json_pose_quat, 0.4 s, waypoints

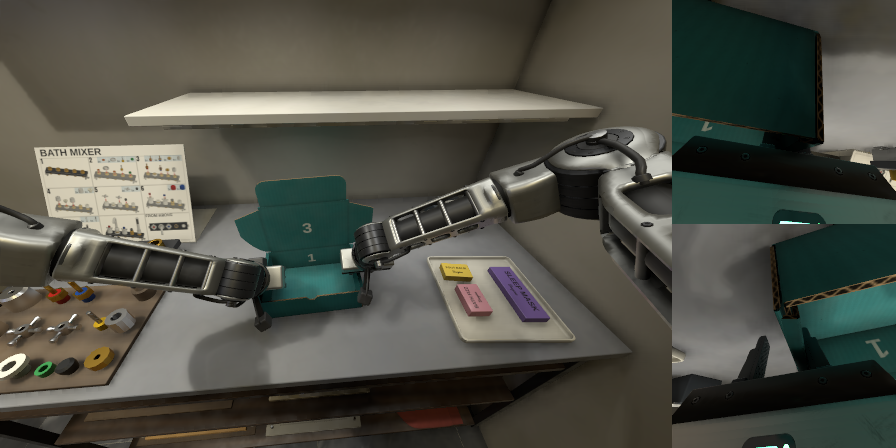R 502 -131 837, 47 -6 -88, 5 100 -4, 43. L 508 106 829, 61 -4 -79, 4 100 -3, 9. Base. Head -8 38. Camera 125 -12 1292, 78 -11 -62, -14 -99 0
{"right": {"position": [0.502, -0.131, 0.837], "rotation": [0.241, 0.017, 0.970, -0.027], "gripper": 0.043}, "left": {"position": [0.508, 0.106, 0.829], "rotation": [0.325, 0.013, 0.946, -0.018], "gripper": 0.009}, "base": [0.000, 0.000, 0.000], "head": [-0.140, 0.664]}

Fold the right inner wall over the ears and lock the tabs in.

{"right": {"position": [0.503, -0.142, 0.834], "rotation": [0.254, 0.025, 0.966, -0.047], "gripper": 0.040}, "left": {"position": [0.508, 0.113, 0.826], "rotation": [0.326, 0.013, 0.945, -0.004], "gripper": 0.000}}
